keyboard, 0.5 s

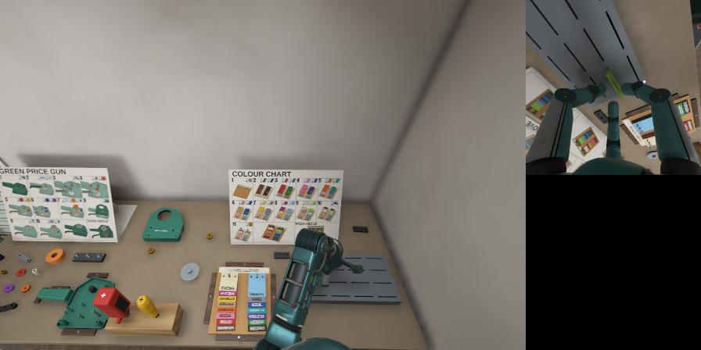R 180 744 342, 0 100 0, -87 0 -49, 27, tips 0 -21 152, 19 11 152, -19 11 152. Base. Head -55 43. Camera 841, 0 68 73, 100 0 0

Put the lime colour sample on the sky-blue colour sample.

> a1 f29 w1 k1 x16 thumb 0 6 0 index -3 -2 0 middle 3 -2 0
